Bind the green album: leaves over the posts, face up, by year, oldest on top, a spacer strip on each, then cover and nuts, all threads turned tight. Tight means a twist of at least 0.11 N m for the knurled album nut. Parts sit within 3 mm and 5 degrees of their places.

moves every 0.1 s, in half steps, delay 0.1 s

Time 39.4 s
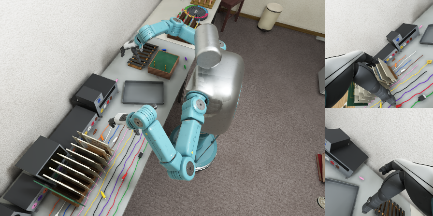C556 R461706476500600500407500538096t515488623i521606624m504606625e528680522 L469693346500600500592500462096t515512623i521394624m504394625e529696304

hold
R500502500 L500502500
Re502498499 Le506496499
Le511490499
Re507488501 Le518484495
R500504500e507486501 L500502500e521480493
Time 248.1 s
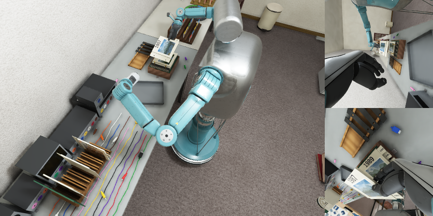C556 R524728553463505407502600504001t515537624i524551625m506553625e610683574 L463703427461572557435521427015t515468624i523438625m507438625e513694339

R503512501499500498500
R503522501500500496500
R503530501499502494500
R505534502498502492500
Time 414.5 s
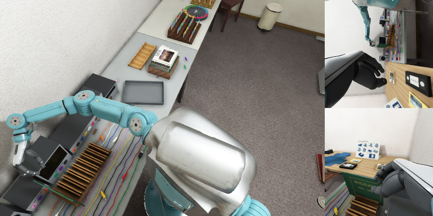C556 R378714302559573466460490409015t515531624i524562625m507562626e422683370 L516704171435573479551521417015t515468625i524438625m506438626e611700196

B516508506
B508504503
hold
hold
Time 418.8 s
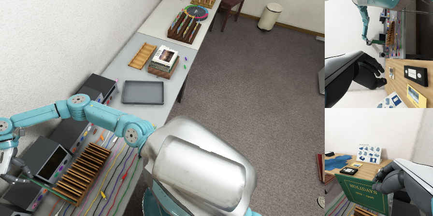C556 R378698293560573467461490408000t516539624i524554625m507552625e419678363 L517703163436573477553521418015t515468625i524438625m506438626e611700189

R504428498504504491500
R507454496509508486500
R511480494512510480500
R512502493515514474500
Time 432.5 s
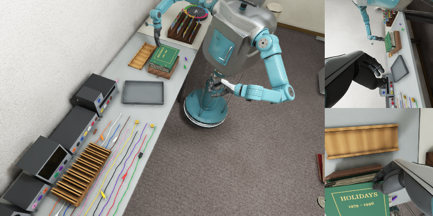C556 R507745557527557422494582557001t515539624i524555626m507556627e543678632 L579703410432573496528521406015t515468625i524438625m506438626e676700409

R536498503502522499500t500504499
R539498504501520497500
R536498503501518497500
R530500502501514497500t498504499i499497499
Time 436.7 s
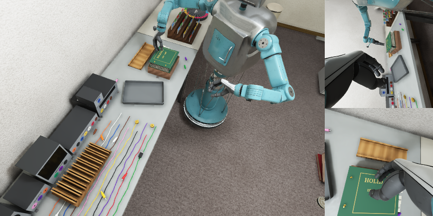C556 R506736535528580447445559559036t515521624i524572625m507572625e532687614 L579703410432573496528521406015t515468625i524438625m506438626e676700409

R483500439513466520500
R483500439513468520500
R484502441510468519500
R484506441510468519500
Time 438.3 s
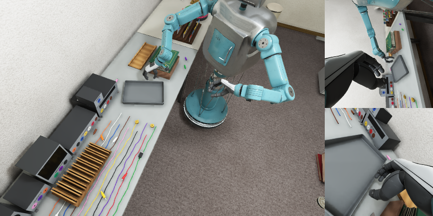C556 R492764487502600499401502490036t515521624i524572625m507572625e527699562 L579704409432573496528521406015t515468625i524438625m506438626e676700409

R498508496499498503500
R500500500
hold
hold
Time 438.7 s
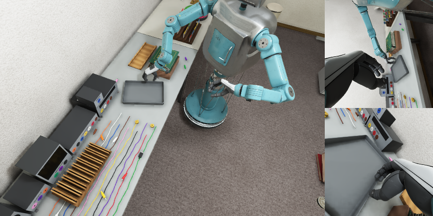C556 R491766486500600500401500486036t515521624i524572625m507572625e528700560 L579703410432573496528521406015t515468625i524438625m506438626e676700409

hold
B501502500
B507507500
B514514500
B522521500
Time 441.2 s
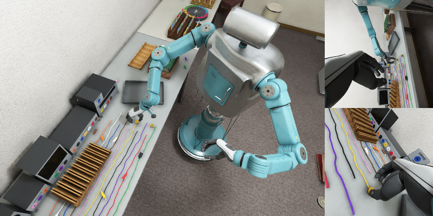C556 R471766399500600500401500486036t515521624i524572625m507572625e508700473 L559703323432573495529521407015t515468625i524438625m506438626e656700322

R501506506
R502512512
R504522516
R505528513
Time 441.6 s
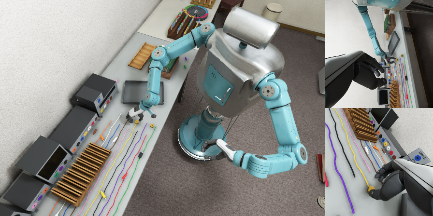C556 R471767400500600500401500486036t515521624i524572625m507572625e508701474 L559703323432573495529521407015t515468625i524438625m506438626e656700322

R502528508
R499526503
R501522502
R500516500
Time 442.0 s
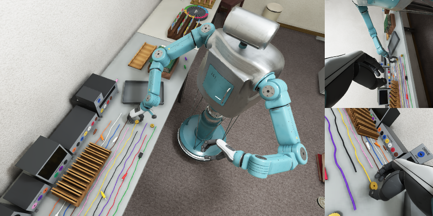C556 R472773401500600500401500486036t515521624i524572625m507572625e509704475 L559703323432573495529521407015t515468625i524438625m506438626e656700322

hold
hold
hold
Rt500506500i500495500m500496500
hold
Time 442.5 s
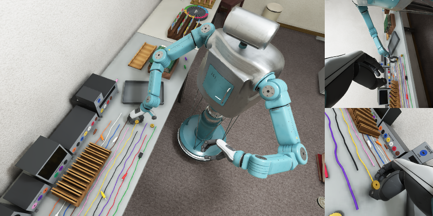C556 R472775401500600500401500486036t515521624i524572625m507572625e509704474 L559703323432573495529521407015t515468625i524438625m506438626e656700322

Ri500495500m500496500
Rt500504500i500495500m500496500
Rt500504500i500495500m500496500
Rt500504500i500494500m500496500
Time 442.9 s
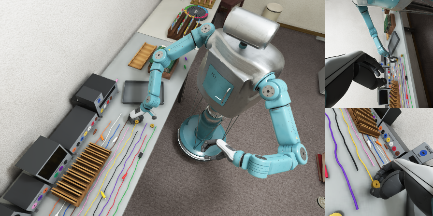C556 R472775401500600500401500486025t516527624i524567626m507568625e509704474 L559703323432573495529521407015t515468625i524438625m506438626e656700322

Rt500504500i500494500m500496500
Rt500499500i500499500m500498501
Rt500505499i499498499m500499500
Rt501510497i499497498m500498498
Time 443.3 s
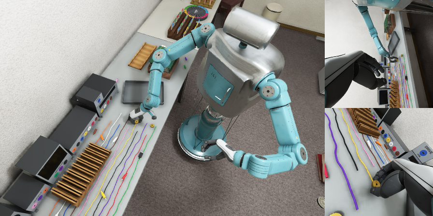C556 R472775401500600500401500486020t515528625i524562626m507564626e509704474 L559703323432573495529521407015t515468625i524438625m506438626e656700322

Rt501514496i499494498m499496497
hold
Ri499493498m500494498
hold
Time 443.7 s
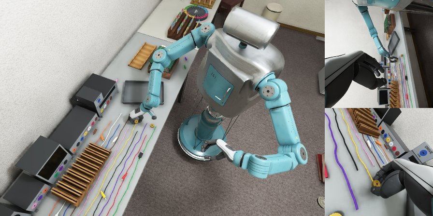C556 R472775401500600500401500486017t516531624i524563625m506564625e509704474 L559703323432573495529521407015t515468625i524438625m506438626e656700322

hold
R500494500
R500484500
R501472502
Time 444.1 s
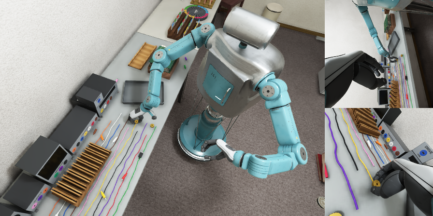C556 R472775401500600500401500486017t516531624i524562625m507564625e509704474 L559703323432573495529521407015t515468625i524438625m506438626e656700322

R501466506500496500500
R502464517500488500500
R504464525502480499500e479474545
R505470534502472499500e480472559
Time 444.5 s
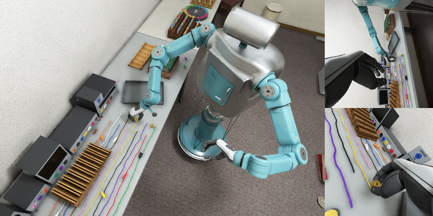C556 R472768403500600500402499482017t516531624i524562625m507564625e507702479 L559703323432573495529521407015t515468625i524438625m506438626e656700322

R506476540500464500500e484474572
R509480545499462498500
R508480548499460498500
R507482546500460500500
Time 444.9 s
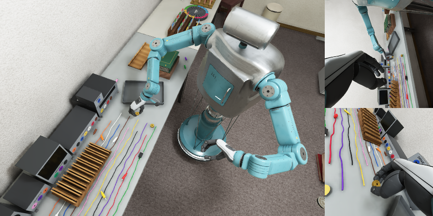C556 R474762411500600500409500459017t516531624i524562625m507564625e504696493 L559703323432573495529521407015t515468625i524438625m506438626e656700322

R507484546500460500500
R507484546502460499500
R508482548501460497500
R507480546499462498500
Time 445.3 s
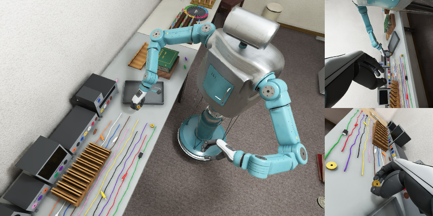C556 R475759421499600500425500434017t516531624i524562625m507564625e504691508 L559703323432573495529521407015t515468625i524438625m506438626e656700322

R507482546500462500500
R507482546500460500500
R508482548500460500500
R508482548502460499500
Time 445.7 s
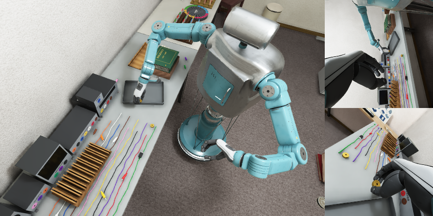C556 R477755431500600500447500415017t516531624i524562625m507564625e506684519 L559703323432573495529521407015t515468625i524438625m506438626e656700322

R508482548502460499500
R507482546502460499500
R507482546500460500500
R508482548499458498500
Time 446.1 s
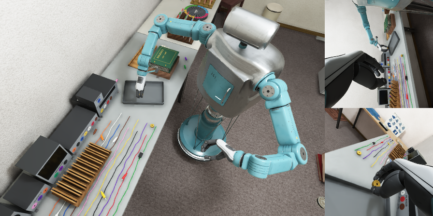C556 R478751441500600500473500404017t516531624i524562625m507564625e509679528 L559703323432573495529521407015t515468625i524438625m506438626e656700322

R508482548499458498500
R507482546500458500500
R507482546500460500500
R509482545502460499500
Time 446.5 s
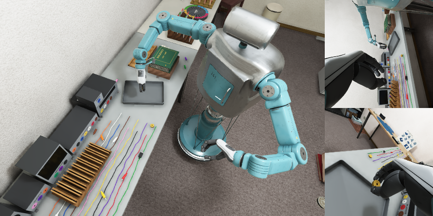C556 R480747452500600500503500400017t516531624i524562625m507564625e512677533 L559703323432573495529521407015t515468625i524438625m506438626e656700322

R508482548502460499500
R507482546500460500500e504488507
R507482546500460500500
R507482546500460500500
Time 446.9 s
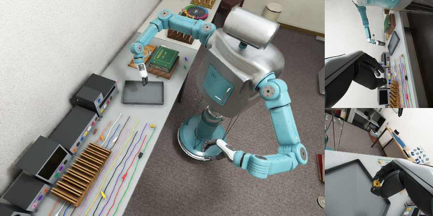C556 R482743462500600500532500405017t516531624i524562625m507564625e514676536 L559703323432573495529521407015t515468625i524438625m506438626e656700322

R507484546502460499500
R507484542502464499500
R506486536500470500500
R504490525500478500500
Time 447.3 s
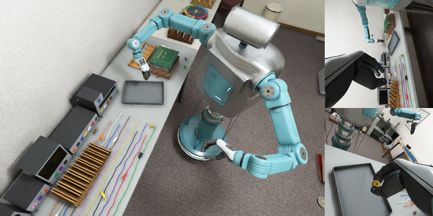C556 R483739471500600500557500418017t516531624i524562625m507564625e515674537 L559703323432573495529521407015t515468625i524438625m506438626e656700322

R501494515500486500500
R501498506
R501500502502498499500
hold
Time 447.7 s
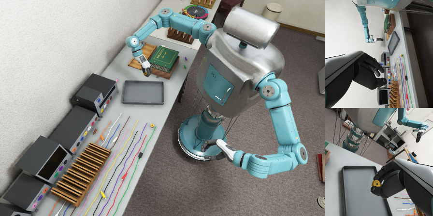C556 R484738475500600499567500425017t516531624i524562625m507564625e515674537 L559703323432573495529521407015t515468625i524438625m506438626e656700322

hold
B499499499
B497498489
B494495472
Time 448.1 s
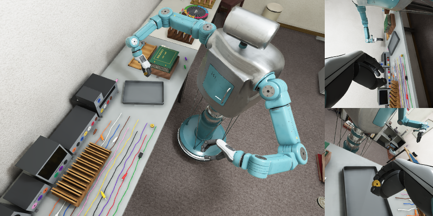C556 R484738475500600500567500426017t516531624i524562625m507564625e515674537 L559704323432573496529521407015t515468625i524438625m506438626e656700323

B491492456
B488489445
B487489442
B488490448
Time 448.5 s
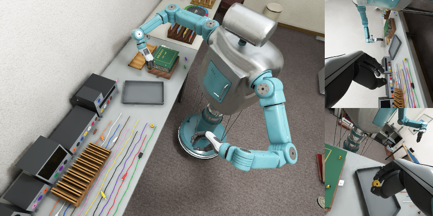C556 R490738496500600500557500418017t516531624i524562625m507564625e528674554 L545704336432573504517521404015t515468625i524438625m506438626e642700324

B491493460
B495496478
hold
hold
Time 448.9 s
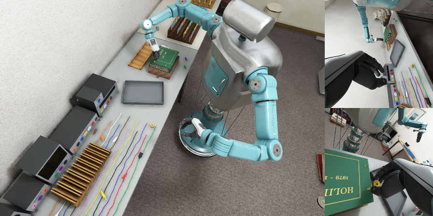C556 R499738518500600500546500411017t516531624i524562625m507564625e544674570 L534703351433573512505521402015t515468625i524438625m506438626e628700327

hold
hold
hold
hold
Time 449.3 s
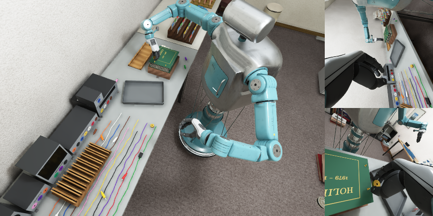C556 R499738517500600500547500412017t516531624i524562625m507564625e544674569 L534703350433573512505521402015t515468625i524438625m506438626e629700326

hold
R500508500
R499516503
R500524504
R500528504
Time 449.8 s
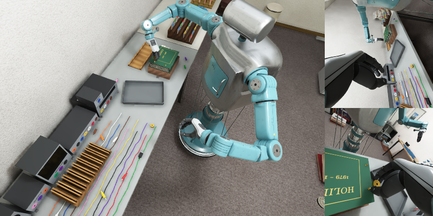C556 R499739517501600500547500411017t516531624i524562625m507564625e544675569 L534703351433573512505521402015t515468625i524438625m506438626e629700326

R499528503
R499522503
R499514503
R500510500
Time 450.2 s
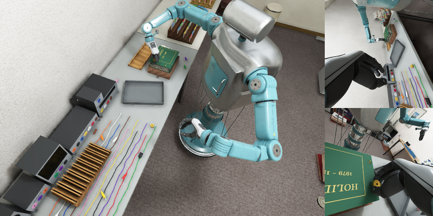C556 R499745518501600500547500412017t516531624i524562625m507564625e543676568 L534703351433573512505521402015t515468625i524438625m506438626e629700327

R500508500
R500506500499502503500i499495499m499493497
R500506500501518502500
R500504500500536500500
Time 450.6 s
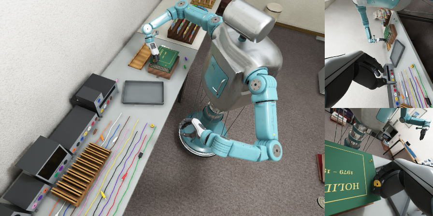C556 R499746518500600500546500411017t516531624i524561625m507564625e543677568 L534703351433573512505521402015t515468625i524438625m506438626e629700327

R500504500500558500500
R500504500500576500500
R500504500500586500500
R500506500500586500500
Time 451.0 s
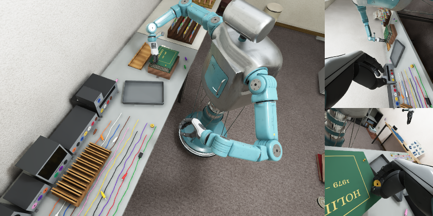C556 R499746517500600500509500400017t516531624i524561625m506564624e551674574 L534703351433573512505521402015t515468625i524438625m506438626e629700327

R501506502500580500500
R501504502500574500500
R501504502500568500500
R501506502498564501500
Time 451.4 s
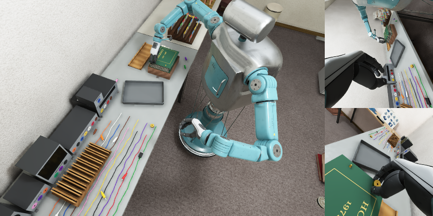C556 R499747517500600501453501412016t516531624i524561625m506564624e560670579 L534704350433573512505521402015t515468625i524438625m506438626e629700327

R501504502500562500500
R501504502500564500500
R501506502500566500500
R501506502500570500500
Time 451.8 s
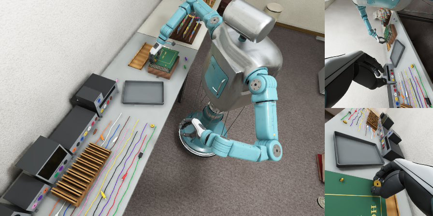C556 R499747517500600500419500442016t516531624i524561625m506564624e563669580 L534704351433573512505521402015t515468625i524438625m506438626e629700327

R500504500500576500500
R500504500500584500500
R498504501500588500500
R499504503500588500500e437526464
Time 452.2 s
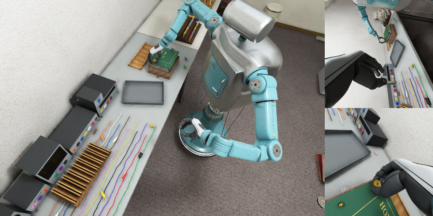C556 R499747517500600500400500493016t515531624i524561625m506564624e558672578 L534703351433573512505521402015t515468625i524438625m506438626e629700327

R501504502500586500500
R500504500502586499500
R501504502502588499500
R501504502502584499500
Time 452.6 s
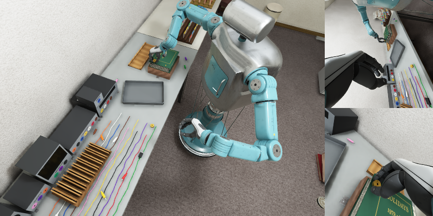C556 R498747516500600499415500553016t515531624i524561625m506564624e545678570 L534703351433573512505521402015t515468625i524438625m506438626e629700326

R501504502502568499500
R501504502502548499500t500510497m500494498
R503504501502526499500
hold
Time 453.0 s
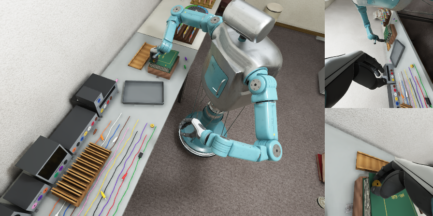C556 R498747517500600500450500586016t516531624i524561625m506564624e536683561 L534703351433573512505521402015t515468625i524438625m506438626e629700326

hold
Rt500507498i499496499m500496499
Rt500502500i500499500m500499500
Rt500499500i500501500m500501500
Rt500499500i500502500m500501500
Rt500498500i500502500m500502500
Rt500498500i500502500m500502500
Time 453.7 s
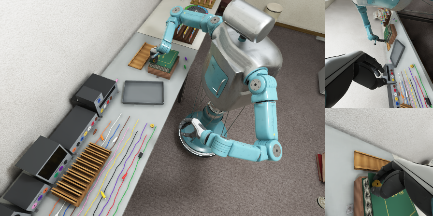C556 R498747517500600500453500588020t515529624i524563626m506566625e536683560 L534703351433573512505521402015t515468625i524438625m506438626e629700327

Rt500498500m500502500
Ri500502500m500501500
Rm500499500
Ri499501500m500498500
R500500500500498500500
R500498500500488500500
R501496502500478500500
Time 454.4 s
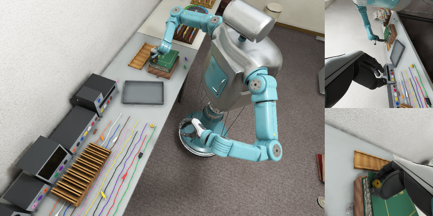C556 R498747517500600500453500588023t515527624i524566626m506566625e536683560 L534703351433573512505521402015t515468625i524438625m506438626e629700327

R501496502500474500500
R501496502500466500500
R501498502498438501500i501501500
R501500502497408499500i501502500m500501500
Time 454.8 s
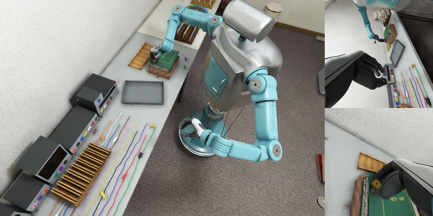C556 R498746517500600500437500577023t515527624i523566626m506566625e539681564 L534703351433573512505521402015t515468625i524438625m506438626e629700327

R503500501500394500500t500499500
R502498499500392500500i500501500
R502500499500394500500m500501500
R501500502497398499500t500499500
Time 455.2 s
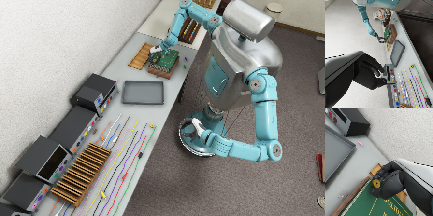C556 R499746517501600501401500516025t515527624i524568626m506567625e554674576 L534703351433573512505521402015t515468625i524438625m506438626e629700327

R499500503497412499500
R498498501498428501500
R498498501498436501500
R498498501498438501500
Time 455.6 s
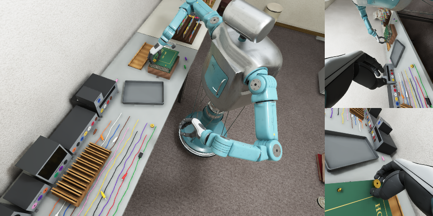C556 R499746517501600501412501453026t515526624i524568626m506568625e563669580 L534703351433573512505521402015t515468625i524438625m506438626e629700327

R498500501500438500500
R498500501500438500500
R500500500500436500500
R500500500500426500500
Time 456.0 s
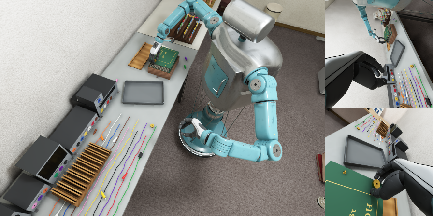C556 R499746518501600501441501419027t515526624i524568626m506568625e562670580 L534703351433573512505521402015t515468625i524438625m506438626e629700327

R502500499500416500500
R501500497498406501500e446518472
R499500498498398501500
R497498499500394500500
